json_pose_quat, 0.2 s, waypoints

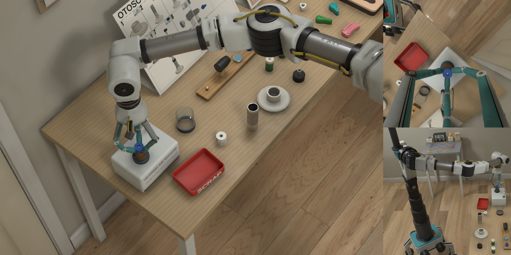R 663 -338 917, 0 0 -100, 91 -41 0, 20, tips 0 -16 199, 15 10 199, -13 8 199. Base. Camera 362 588 2350, 9 -57 -82, -99 -8 -6
{"arm": {"position": [0.663, -0.338, 0.917], "rotation": [0.000, -0.840, -0.543, 0.000], "gripper": 0.020, "thumb": [0.000, -0.016, 0.199], "index": [0.015, 0.010, 0.199], "middle": [-0.013, 0.008, 0.199]}, "base": [0.000, 0.000, 0.000]}

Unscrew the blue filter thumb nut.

{"arm": {"position": [0.664, -0.338, 0.918], "rotation": [0.001, -0.729, -0.685, 0.000], "gripper": 0.007, "thumb": [0.000, -0.015, 0.199], "index": [0.014, 0.008, 0.199], "middle": [-0.011, 0.007, 0.199]}}
